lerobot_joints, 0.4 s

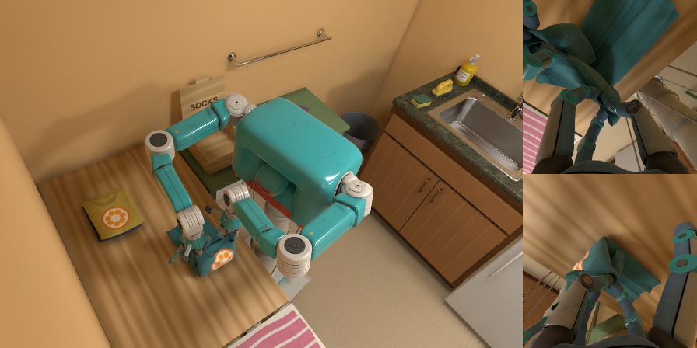R joints 81 29 -76 88 -89 85 -1, 432 -44 158, -11 3 -99, -25 -97 -1, 0, tips 0 -3 121, 95 0 109, 0 10 123, -30 0 123. L joints 92 21 -85 112 -94 78 5, 303 -12 168, 3 -1 -100, -24 -97 0, 0, tips 0 4 121, 30 0 123, 0 -10 123, -97 0 107. Torso joints 478. Base. Camera 886 444 1374, -55 -35 -76, -67 73 14
{"right_j1.pos": 81.4, "right_j2.pos": 28.5, "right_j3.pos": -76.2, "right_j4.pos": 88.1, "right_j5.pos": -89.0, "right_j6.pos": 84.6, "right_j7.pos": -0.8, "right_grip.pos": 0, "right_thumb_x.pos": 0.0, "right_thumb_y.pos": -3.5, "right_thumb_z.pos": 121.1, "right_index_x.pos": 94.8, "right_index_y.pos": 0.0, "right_index_z.pos": 108.8, "right_middle_x.pos": 0.0, "right_middle_y.pos": 10.0, "right_middle_z.pos": 122.8, "right_ring_x.pos": -29.7, "right_ring_y.pos": 0.0, "right_ring_z.pos": 123.4, "left_j1.pos": 92.4, "left_j2.pos": 21.2, "left_j3.pos": -85.0, "left_j4.pos": 111.8, "left_j5.pos": -94.0, "left_j6.pos": 78.1, "left_j7.pos": 5.4, "left_grip.pos": 0, "left_thumb_x.pos": 0.0, "left_thumb_y.pos": 3.9, "left_thumb_z.pos": 121.5, "left_index_x.pos": 29.6, "left_index_y.pos": 0.0, "left_index_z.pos": 123.4, "left_middle_x.pos": 0.0, "left_middle_y.pos": -9.6, "left_middle_z.pos": 122.8, "left_ring_x.pos": -97.0, "left_ring_y.pos": 0.0, "left_ring_z.pos": 107.3, "t1.pos": 478.1, "forward.pos": 0.0, "left.pos": 0.0, "turn_left.pos": 0.0}

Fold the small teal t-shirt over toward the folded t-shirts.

{"right_j1.pos": 83.0, "right_j2.pos": 23.0, "right_j3.pos": -76.4, "right_j4.pos": 82.4, "right_j5.pos": -88.6, "right_j6.pos": 85.3, "right_j7.pos": -5.5, "right_grip.pos": 0, "right_thumb_x.pos": 0.0, "right_thumb_y.pos": 2.3, "right_thumb_z.pos": 117.6, "right_index_x.pos": 96.5, "right_index_y.pos": 0.0, "right_index_z.pos": 107.2, "right_middle_x.pos": 0.0, "right_middle_y.pos": -1.9, "right_middle_z.pos": 116.6, "right_ring_x.pos": -29.6, "right_ring_y.pos": 0.0, "right_ring_z.pos": 123.6, "left_j1.pos": 91.6, "left_j2.pos": 24.3, "left_j3.pos": -85.3, "left_j4.pos": 115.0, "left_j5.pos": -94.6, "left_j6.pos": 78.1, "left_j7.pos": 10.3, "left_grip.pos": 0, "left_thumb_x.pos": 0.0, "left_thumb_y.pos": -2.2, "left_thumb_z.pos": 117.8, "left_index_x.pos": 29.4, "left_index_y.pos": 0.0, "left_index_z.pos": 123.3, "left_middle_x.pos": 0.0, "left_middle_y.pos": 2.2, "left_middle_z.pos": 116.5, "left_ring_x.pos": -97.3, "left_ring_y.pos": 0.0, "left_ring_z.pos": 106.8, "t1.pos": 478.1, "forward.pos": 2.2, "left.pos": 3.9, "turn_left.pos": -4.1}
